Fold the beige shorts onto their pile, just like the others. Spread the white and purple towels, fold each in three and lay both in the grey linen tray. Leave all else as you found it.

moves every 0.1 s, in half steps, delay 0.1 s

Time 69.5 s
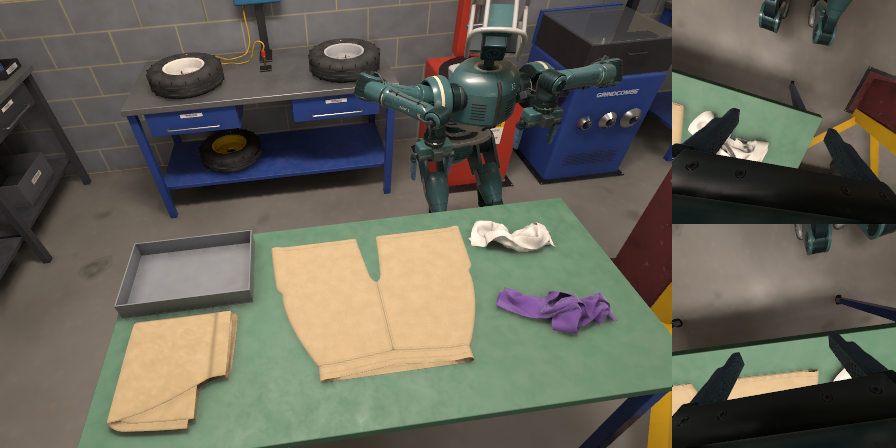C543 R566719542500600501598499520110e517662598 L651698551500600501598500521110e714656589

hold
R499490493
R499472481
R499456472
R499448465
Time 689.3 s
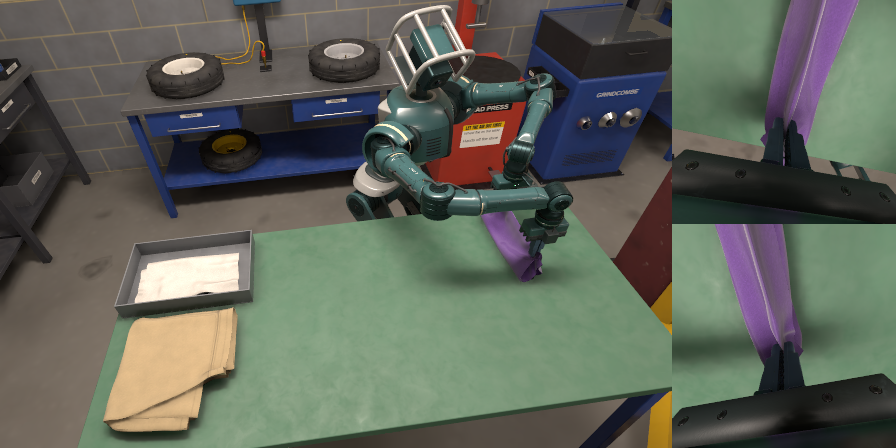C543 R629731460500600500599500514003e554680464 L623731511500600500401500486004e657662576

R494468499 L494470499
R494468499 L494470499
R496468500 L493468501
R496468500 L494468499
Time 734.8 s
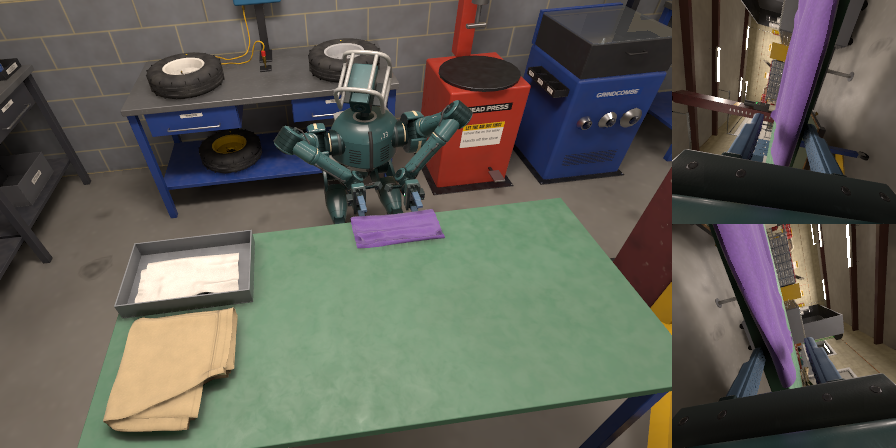C543 R508748524513500401500400500052e445700578 L560751529512500401500600500053e600696603

hold
R500500500500500500495 L500500500500500500495
hold
R500502500
hold
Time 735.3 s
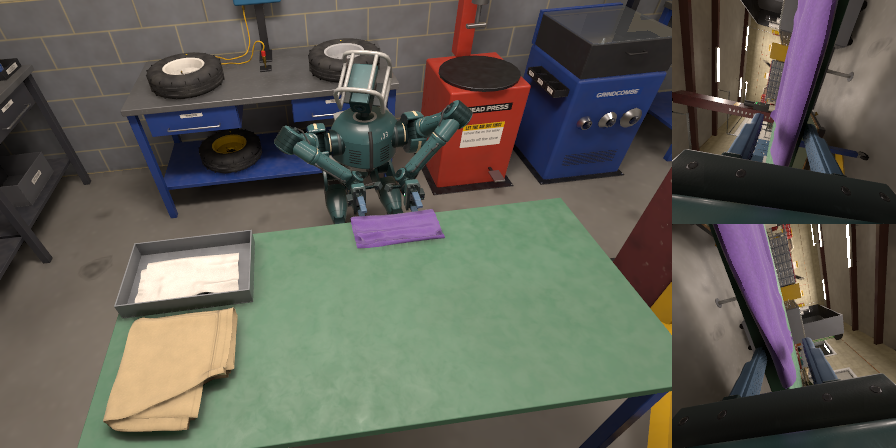C543 R508748523513500401500400500047e445700578 L560751529512500401500600500053e600696603

hold
hold
hold
hold
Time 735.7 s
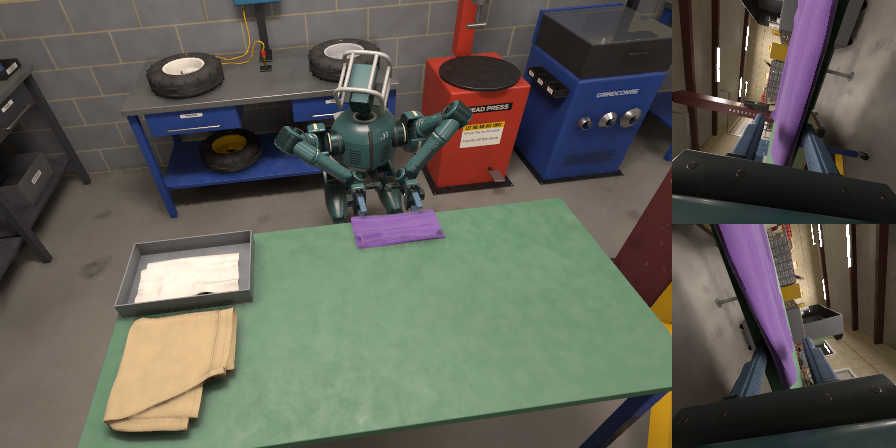C543 R508749523513500401500400500047e445700578 L560751529512500401500600500048e600696603

R500500500500500500495 L500500500500500500495
hold
L500498500
hold
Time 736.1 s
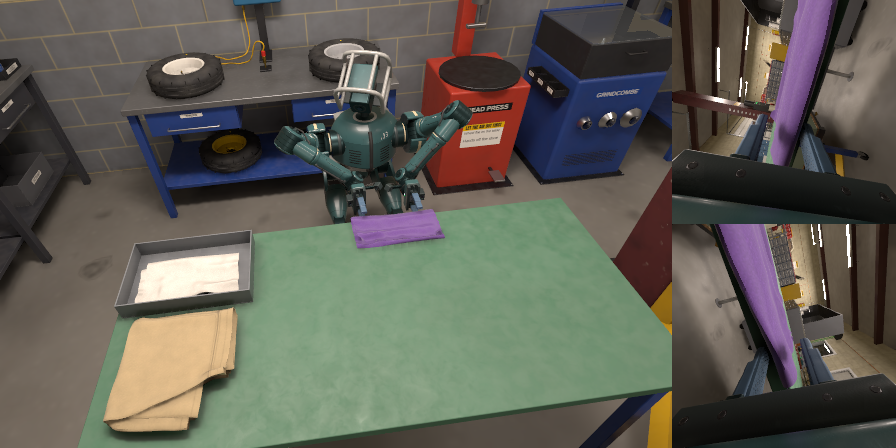C543 R508749523513500401500400500042e445700578 L560751529512500401500600500043e600696603

R500500500500500500495 L500500500500500500495
L500500500
R500500500500500500494 L500500500500498500494
L500498500
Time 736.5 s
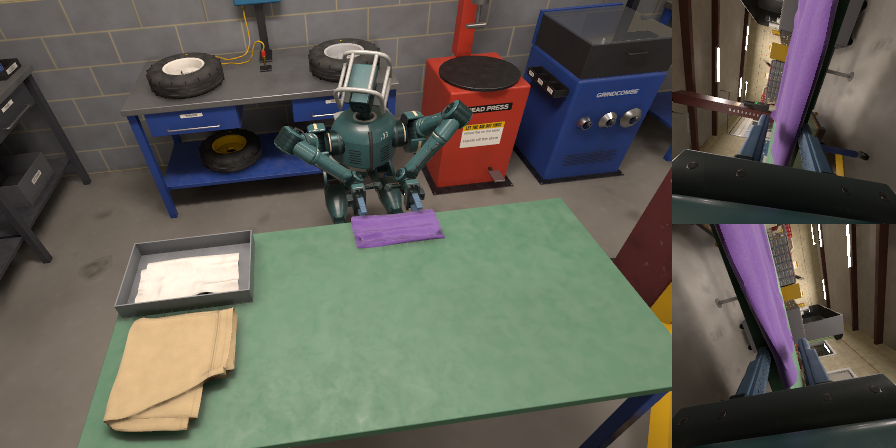C543 R508749523513500401500400500037e445700578 L560751529512500401500600500038e600696603

hold
hold
R500502500500500500495 L500500500500500500495
hold
